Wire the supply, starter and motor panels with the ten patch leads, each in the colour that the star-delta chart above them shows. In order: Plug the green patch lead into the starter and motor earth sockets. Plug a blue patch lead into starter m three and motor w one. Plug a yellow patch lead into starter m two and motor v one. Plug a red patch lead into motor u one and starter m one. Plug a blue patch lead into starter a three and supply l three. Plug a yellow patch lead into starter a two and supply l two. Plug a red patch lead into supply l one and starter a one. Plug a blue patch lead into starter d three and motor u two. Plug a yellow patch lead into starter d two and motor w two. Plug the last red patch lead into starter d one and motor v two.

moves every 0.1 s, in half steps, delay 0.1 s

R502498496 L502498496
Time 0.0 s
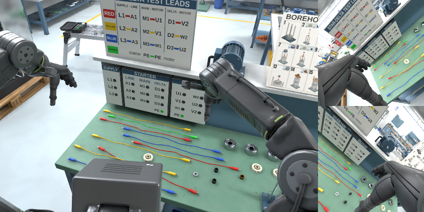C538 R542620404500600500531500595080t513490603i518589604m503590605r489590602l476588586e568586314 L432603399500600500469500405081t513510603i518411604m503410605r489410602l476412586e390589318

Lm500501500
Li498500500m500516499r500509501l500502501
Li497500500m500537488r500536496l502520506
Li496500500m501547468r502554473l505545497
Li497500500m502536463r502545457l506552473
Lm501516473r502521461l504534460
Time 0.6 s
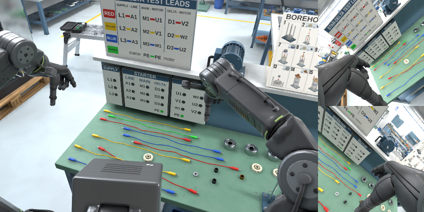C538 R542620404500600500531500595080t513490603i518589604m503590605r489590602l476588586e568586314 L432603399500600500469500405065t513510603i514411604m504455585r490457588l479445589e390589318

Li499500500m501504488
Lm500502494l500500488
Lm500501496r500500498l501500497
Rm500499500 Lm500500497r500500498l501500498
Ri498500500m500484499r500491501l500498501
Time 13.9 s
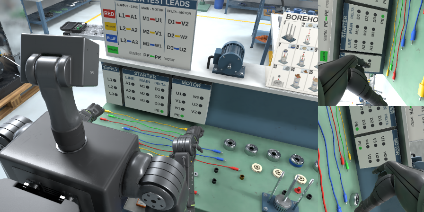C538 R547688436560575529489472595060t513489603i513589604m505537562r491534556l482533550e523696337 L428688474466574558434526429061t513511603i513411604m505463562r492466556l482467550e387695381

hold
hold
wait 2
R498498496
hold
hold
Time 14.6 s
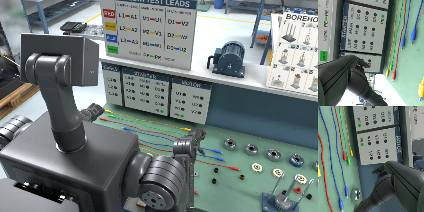C538 R548688435562574526490474596060t513489603i513589604m505537562r491534556l482533550e522696336 L428688474466574558434526429061t513511603i513411604m505463562r492466556l482467550e387695381

hold
hold
E487512
E465533
E446552
R500498498 E444553
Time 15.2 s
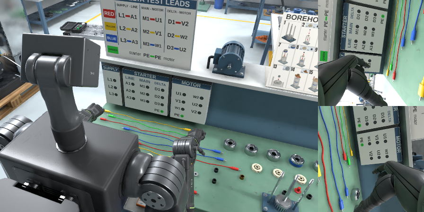C538 R548688435562574526490474596060t513489603i513589604m505537562r491534556l482533550e522696335 L428688474466574558434526429061t513511603i513411604m505463562r492466556l482467550e387695381

E461537
hold
hold
hold
hold
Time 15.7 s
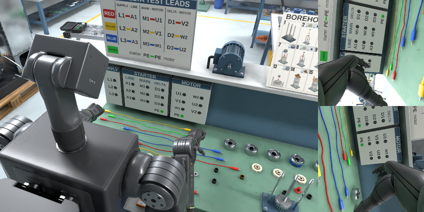C538 R548688435562574526490474596060t513489603i513589604m505537562r491534556l482533550e522696336 L428688474466574558434526429061t513511603i513411604m505463562r492466556l482467550e387695381

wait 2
R494508519497504499500t500503501i500497501 L501508515498496501500t500497501i500503501
R487520542494506500500t500509501i500492501e499500547 L499520536495492504500t500491501i500509501
R476536573489512499500t500511501i500489501e514492575 L500536563491488505500t500489501i500511501
R471546596489514499500t500512500i500487500e512486595 L500548584492484507500t500488500i500511500
R467554610493520498500t500511500i500487500e501482605 L502556596494480506500t500489500i500512500
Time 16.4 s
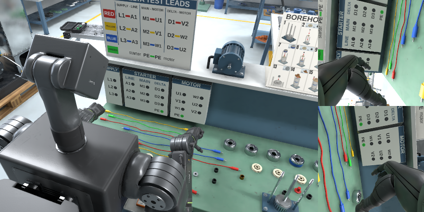C538 R546691440562575522493477597049t513497605i513581605m505537562r491534556l482533550e522696342 L428691479463575555437523426049t513503605i513420605m505463562r492466556l482467550e390695384

R463558618501522497500t500512500i500487500e487478607 L502558601499476503500t500488500i500513500e538484572
R461558618512526498500t500514500i500487500e483474607 L500560601506470498500t500486500i500513500e529478575
R461556616522528497500t500512500i500488500e478468604 L500558601513466494500t500488500i500512500e526476573
R466552608527528498500t500510500i500495500e474462601 L500554595515468493500t500491500i500505500e528472573
R474546599522526497500t500507500i500496500e467458597 L504546587513470494500t500493500i500505500e534468571
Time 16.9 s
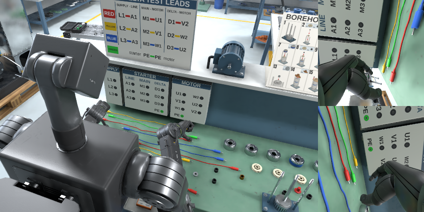C538 R540704464566574512510476597020t513516605i513561605m505537562r491534556l482533550e520691364 L428704500453575547451522415021t513484605i513438605m505463562r492466556l482467550e398692399

R487536587512522498500t500502499i500494499e465452598 L509536577505476496500t500497500i500504500e538462576
R497526575501518502500t501514496i502482495m500500498r500500498l500500499e473442597 L514526569496480499500t500500499i500501500e542454581
R506518563491514505500t500502500i500499500m500499500r500500499l500500501e486434591 L516518560489484504500t501492498i501509498m500500499r500500499e540446582
R511512551487512504500t501512497i501492497m500500499r500500499l500500499e493432582 L514512550487486504500t500499500i500501500m501500500r500501500e535444575
R511506532t499495502i498509503m500500501r500500501l500500501e498448558 L509504533t500495499i500506499m500500499r500500499e524458553
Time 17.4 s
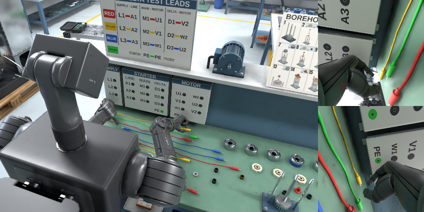C538 R537711482569573505525470592001t513528603i514547603m505537561r492534555l482533549e515681383 L430712516446575539467524409012t513478604i513444605m505463562r492466555l482467550e406684414

L505500515494496502500t500489497i501511497m500500498r500500498l500500498
Ri499507502 Lt499502501i499498501m500500501r500500501l500500501
R501496497501500502500 Li499494501m500500501r500500501l500500501
hold
Rt500499500
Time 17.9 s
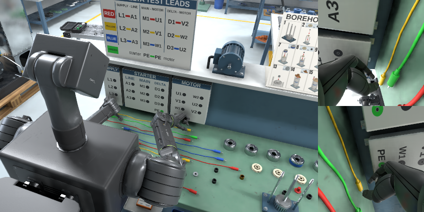C538 R538712486568573500528474592010t512523605i513555605m505537562r492534555l482533550e514675390 L431713521443575533471519406006t512474604i513448605m506463562r492466555l482467550e408679420

R499502498498498501500 L499502498498500501500
R497508499493498504500 L499508498494502502500
R497514499491496505500e504488511 L499514498492502503500
R499520498e506486513 L499520498492502503500
R501524496e506488511 L501522497
